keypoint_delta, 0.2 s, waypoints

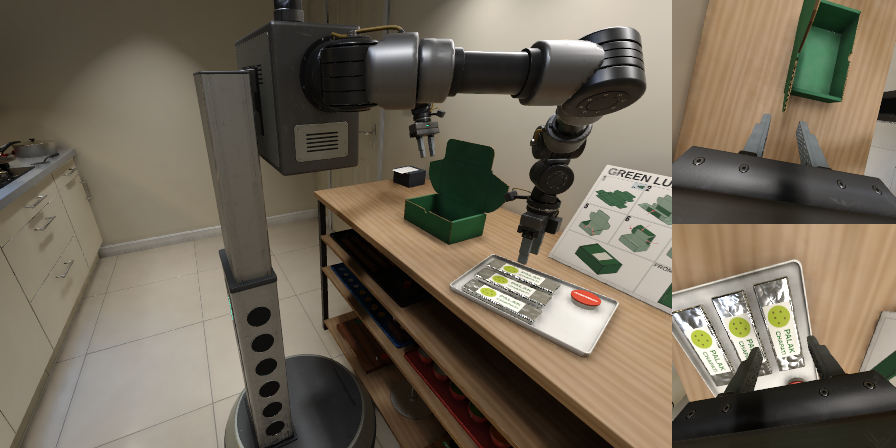R 494 421 714, 0 100 1, 76 -1 65, 63. L 359 279 1257, 16 93 -34, -90 0 -43, 36. Base. Camera 499, -1 42 91, 100 1 0

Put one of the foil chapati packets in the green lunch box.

R498539502501500498500501499 L500500500504500502496500498 B500500500
